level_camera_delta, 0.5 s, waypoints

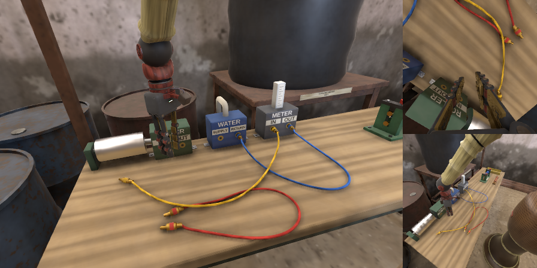R -115 319 530, 0 100 1, -57 1 -82, 31. Base. Camera 1260, -3 47 88, 100 7 0

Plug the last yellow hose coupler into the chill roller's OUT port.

R380519460500478501500 B500500500
